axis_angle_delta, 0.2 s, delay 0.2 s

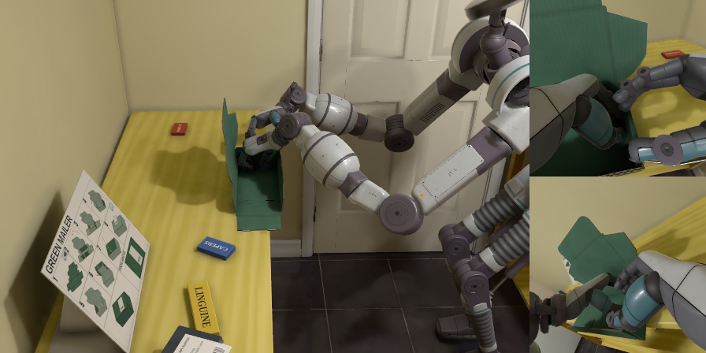R 817 -138 904, -6 95 -30, 100 5 -3, 50, tips 21 23 154, 30 93 154, 7 92 155. L 855 -111 830, 6 -42 -91, -99 -12 -1, 20, tips 21 -38 153, 30 -78 155, 6 -78 155. Base. Camera 834 1729 1902, 0 -85 -52, -100 1 -1

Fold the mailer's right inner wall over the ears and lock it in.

right position: 0.1 0.0 -1.6; rotation: -0.37 0.93 -0.02 0.4; gripper: 5.0; thumb: 0.0 0.0 0.0; index: 0.0 0.0 0.0; middle: -0.1 0.0 0.0
left position: 0.1 0.0 -0.6; rotation: -0.15 0.99 -0.03 0.5; gripper: 2.2; thumb: 0.0 0.0 0.0; index: -0.1 0.1 0.0; middle: 0.0 -0.6 0.3
base: 0.0 0.0 0.0
